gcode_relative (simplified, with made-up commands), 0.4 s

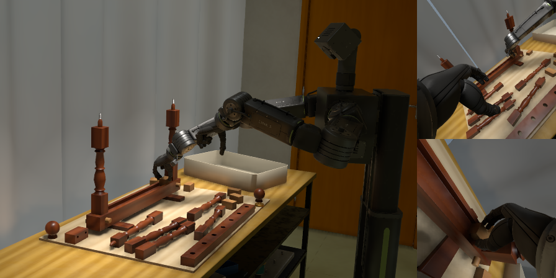R 697 -153 91, -8 -37 -92, 95 -31 4, 31, tips 13 15 105, 20 59 106, 5 58 106, -8 35 47, -18 35 43. L 488 281 310, 0 -30 -96, -83 53 -16, 59, tips 13 -5 104, 20 -75 105, 5 -76 105, -8 -33 56, -18 -33 50. Base. Camera 403 1953 658, 6 -98 -19, -100 -7 4

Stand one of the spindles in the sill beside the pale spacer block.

T1 G91 G1 X-32.3 Y19.8 Z21.9 A0.0 B0.0 C0.0 S45.3
T1 M100 (thumb) -0.1 -3.8 0.0
T1 M100 (index) 0.0 7.8 0.0
T1 M100 (middle) 0.0 8.3 0.1
T1 M100 (ring) 0.2 -0.6 5.4
T1 M100 (little) -0.4 -1.0 4.2
T2 G91 G1 X-7.8 Y-76.2 Z-59.2 A5.1 B0.7 C6.2 S52.8
T2 M100 (thumb) 0.2 0.2 -0.1
T2 M100 (index) 0.0 -0.5 -0.1
T2 M100 (middle) 0.0 0.7 0.0
T2 M100 (ring) -1.0 0.0 -0.1
T2 M100 (little) -0.2 1.0 -0.4
